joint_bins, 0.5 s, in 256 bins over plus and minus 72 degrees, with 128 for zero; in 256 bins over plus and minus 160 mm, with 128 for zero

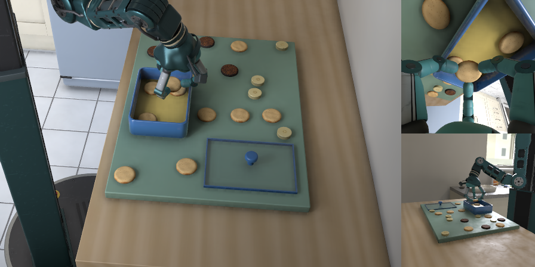R joints 63 -9 128 31 -98 146, 240 -178 991, -5 19 -98, -96 26 9, 37, tips 0 -27 136, 23 13 137, -24 14 137. Torso joints 836. Base. Camera -48 -1098 1829, 26 65 -72, 94 -33 4

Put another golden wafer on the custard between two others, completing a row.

145 128 124 134 114 121 38 128 128 128 128 128 128 128 128 128 128 128 128 128
